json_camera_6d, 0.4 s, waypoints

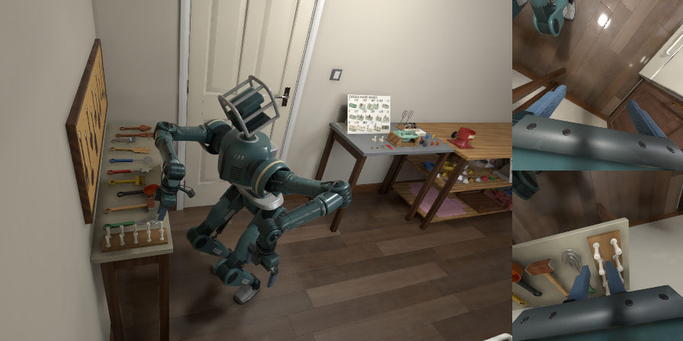R -374 172 1209, -38 81 44, 31 57 -76, 28. L 11 366 1111, -15 83 54, 64 50 -58, 110. Base. Camera 961, 15 -83 -54
{"right": {"position": [-0.374, 0.172, 1.209], "rotation": [0.868, 0.154, 0.471, 0.313, 0.568, -0.762], "gripper": 0.028}, "left": {"position": [0.011, 0.366, 1.111], "rotation": [0.749, -0.260, 0.610, 0.645, 0.500, -0.578], "gripper": 0.110}, "base": [0.000, 0.000, 0.000]}

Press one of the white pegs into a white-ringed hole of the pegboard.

{"right": {"position": [-0.387, 0.224, 1.240], "rotation": [0.867, 0.159, 0.472, 0.314, 0.562, -0.765], "gripper": 0.028}, "left": {"position": [0.011, 0.366, 1.110], "rotation": [0.749, -0.260, 0.610, 0.645, 0.500, -0.578], "gripper": 0.110}, "base": [0.000, 0.000, 0.000]}
